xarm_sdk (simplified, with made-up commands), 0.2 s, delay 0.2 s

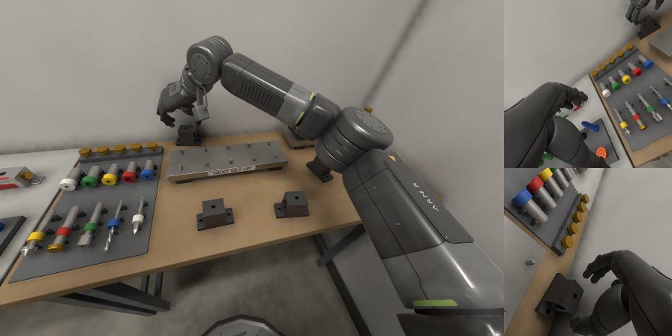R 690 46 85, 44 -8 -89, 18 98 0, 59, tips 15 10 124, 24 83 125, 6 84 125, -10 40 66, -22 39 60. L 386 325 212, 0 0 -100, -100 0 0, 96, tips 15 12 123, 21 -106 124, 4 -106 125, -13 -107 122, -28 -104 102. Base. Head -15 31. Camera 218 -21 362, 66 -22 -72, -24 -97 7
right.set_servo_cartesian([690.4, 45.7, 84.9, -180.0, 26.9, 169.4])
right.set_gripper_position(518)
right.move_thumb(15.0, 10.1, 124.4)
right.move_index(23.8, 83.4, 125.3)
right.move_middle(6.0, 83.9, 125.3)
right.move_ring(-9.7, 40.2, 66.4)
right.move_little(-21.6, 38.9, 59.8)
left.set_servo_cartesian([386.3, 325.3, 212.1, 179.9, -0.1, -90.0])
left.set_gripper_position(850)
left.move_thumb(15.0, 12.0, 123.1)
left.move_index(21.1, -105.7, 124.2)
left.move_middle(4.0, -106.2, 125.3)
left.move_ring(-12.5, -106.9, 121.5)
left.move_little(-28.1, -104.4, 102.2)
base.move(0.0, 0.0, 0.0)
head.move(-14.7, 30.9)

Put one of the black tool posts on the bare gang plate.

right.set_servo_cartesian([697.9, 48.0, 68.8, -180.0, 26.9, 169.4])
right.set_gripper_position(521)
right.move_thumb(15.1, 10.2, 123.9)
right.move_index(23.8, 83.3, 125.1)
right.move_middle(6.0, 83.8, 125.3)
right.move_ring(-9.7, 40.2, 66.5)
right.move_little(-21.4, 38.9, 59.9)
left.set_servo_cartesian([386.2, 325.3, 212.1, 179.8, -0.1, -90.0])
